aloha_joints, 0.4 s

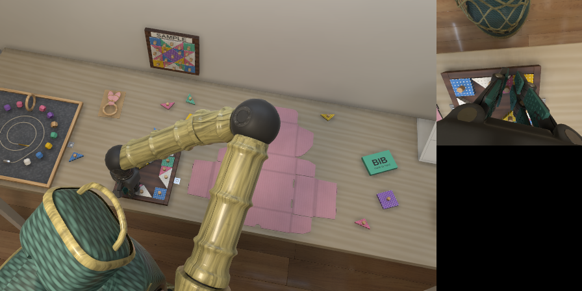R joints 117 -6 61 123 -82 -50 -60, 390 207 836, 0 1 -100, 1 100 1, 15. Torso joints 605. Base. Camera 22 -312 2251, 42 22 -88, 51 -86 3
[2.042, -0.099, 1.066, 2.155, -1.427, -0.870, -1.052, 0.14, 0.605, 0.000, 0.000, 0.000]

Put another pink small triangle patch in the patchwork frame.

[2.057, -0.033, 1.131, 2.080, -1.310, -0.960, -1.211, 0.20, 0.606, 0.000, 0.000, 0.000]
